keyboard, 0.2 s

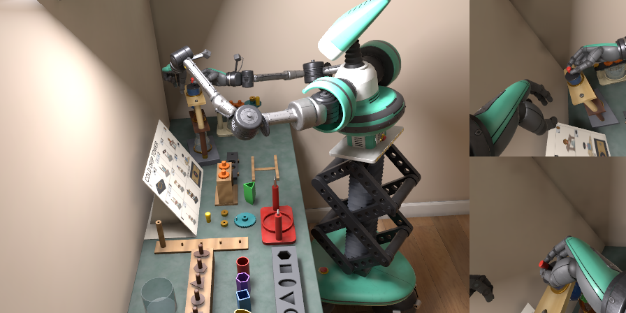R -233 864 1930, -88 8 -47, -48 -9 88, 3, tips 15 34 124, 16 60 125, 7 45 63, -10 43 57, -22 42 51. L -275 819 1778, -7 99 15, 41 16 -90, 32, tips 15 -23 124, 24 -70 125, 6 -70 125, -10 -41 66, -21 -39 60. Base. Camera 1226, -4 54 84, 100 8 0

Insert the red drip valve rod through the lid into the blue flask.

R> x3 L> x1
